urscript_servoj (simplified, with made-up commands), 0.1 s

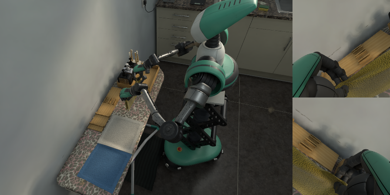R joints 43 23 -59 112 10 -86 61, 481 1 933, 11 5 -99, 99 5 11, 1, tips 17 43 122, 23 59 125, 6 59 125, -10 43 56, -22 42 51. L joints 35 60 -46 122 31 -64 52, 487 200 931, 11 -4 -99, -99 7 -11, 3, tips 16 -42 122, 24 -60 125, 6 -60 125, -10 -43 56, -22 -42 51. Torso joints 309. Base. Camera 75 925 1903, 23 -61 -76, -95 -30 -5
right: servoj([0.7501, 0.4048, -1.0213, 1.9479, 0.1817, -1.5031, 1.0573])
right: rq_move(252)
right: set_thumb([0.017, 0.043, 0.122])
right: set_index([0.023, 0.059, 0.125])
right: set_middle([0.006, 0.059, 0.125])
right: set_ring([-0.010, 0.043, 0.056])
right: set_little([-0.022, 0.042, 0.051])
left: servoj([0.6025, 1.0479, -0.7983, 2.1241, 0.5422, -1.1106, 0.9158])
left: rq_move(246)
left: set_thumb([0.016, -0.042, 0.122])
left: set_index([0.024, -0.060, 0.125])
left: set_middle([0.006, -0.060, 0.125])
left: set_ring([-0.010, -0.043, 0.056])
left: set_little([-0.022, -0.042, 0.051])
set_torso([0.309])
set_base([0.000, 0.000, 0.0000])

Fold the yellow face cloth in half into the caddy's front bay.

right: rq_move(255)
right: set_thumb([0.017, 0.057, 0.116])
right: set_index([0.022, 0.048, 0.121])
right: set_middle([0.006, 0.049, 0.120])
left: rq_move(255)
left: set_thumb([0.018, -0.058, 0.115])
left: set_index([0.022, -0.051, 0.121])
left: set_middle([0.005, -0.051, 0.121])
left: set_ring([-0.011, -0.042, 0.056])
